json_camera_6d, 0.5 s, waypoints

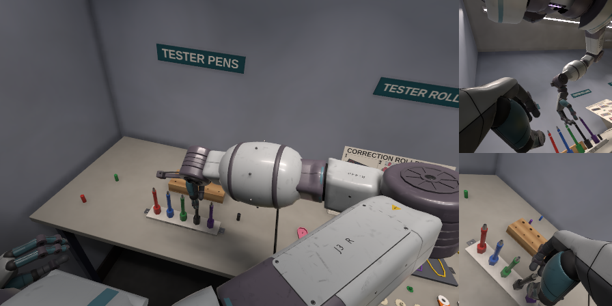R -115 163 780, -7 86 50, 1 -51 86, 23, tips 21 36 153, 33 80 154, 9 79 154. L -470 280 615, 71 -12 69, -28 86 43, 30, tips 22 -33 154, 30 -83 155, 6 -84 154. Base. Camera 1598, 8 -80 -60
{"right": {"position": [-0.115, 0.163, 0.780], "rotation": [-0.997, -0.067, -0.027, 0.011, -0.505, 0.863], "gripper": 0.023, "thumb": [0.021, 0.036, 0.153], "index": [0.033, 0.080, 0.154], "middle": [0.009, 0.079, 0.154]}, "left": {"position": [-0.470, 0.280, 0.615], "rotation": [0.646, 0.499, -0.577, -0.278, 0.859, 0.431], "gripper": 0.030, "thumb": [0.022, -0.033, 0.154], "index": [0.030, -0.083, 0.155], "middle": [0.006, -0.084, 0.154]}, "base": [0.000, 0.000, 0.000]}

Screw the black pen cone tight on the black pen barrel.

{"right": {"position": [-0.113, 0.159, 0.779], "rotation": [-0.761, 0.339, -0.554, -0.649, -0.416, 0.637], "gripper": 0.023, "thumb": [0.021, 0.036, 0.153], "index": [0.033, 0.080, 0.154], "middle": [0.009, 0.079, 0.154]}, "left": {"position": [-0.470, 0.280, 0.616], "rotation": [0.646, 0.498, -0.578, -0.278, 0.859, 0.430], "gripper": 0.030, "thumb": [0.022, -0.033, 0.154], "index": [0.030, -0.083, 0.154], "middle": [0.006, -0.083, 0.154]}, "base": [0.000, 0.000, 0.000]}
